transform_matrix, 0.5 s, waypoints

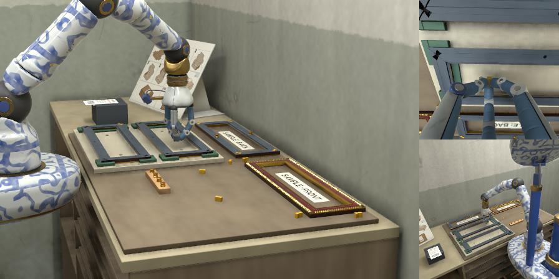R 526 132 66, 0 0 -100, 49 87 0, 3, tips 0 -10 146, 8 5 147, -7 4 146. Base. Camera 28 -1766 554, 29 92 -25, 95 -30 0
matrix: -0.873 0.487 0.001 0.526 0.487 0.873 0.000 0.132 -0.001 0.000 -1.000 0.066; gripper: 0.003; thumb: 0.000 -0.010 0.146; index: 0.008 0.005 0.147; middle: -0.007 0.004 0.146
base: 0.000 0.000 0.000

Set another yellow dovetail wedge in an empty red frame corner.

matrix: -0.992 0.128 0.001 0.416 0.128 0.992 0.008 0.283 0.000 0.008 -1.000 0.068; gripper: 0.000; thumb: 0.000 -0.003 0.143; index: 0.000 -0.001 0.142; middle: 0.001 0.000 0.142
